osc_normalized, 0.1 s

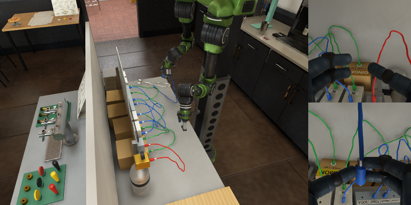R 250 -140 314, 27 15 -95, -25 96 8, 7, tips 0 -12 127, 12 12 129, -12 13 130. L 310 416 351, 0 -18 -98, 20 96 -18, 23, tips 0 20 130, 12 -19 130, -12 -19 131. Base. Camera 657 1143 1229, -18 -73 -66, -97 26 -2

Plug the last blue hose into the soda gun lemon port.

[0.026, 0.136, 0.044, 0.041, -0.038, 0.044, 1.00, 0.000, 0.000, 0.000, 0.000, 0.000, 0.000, 0.000, 0.000, 0.000, -0.002, 0.001, 0.000, 0.000, 0.000, 0.000, 0.65, 0.000, 0.000, 0.000, 0.000, 0.000, 0.000, 0.000, 0.000, 0.000, 0.000, 0.000, 0.000]
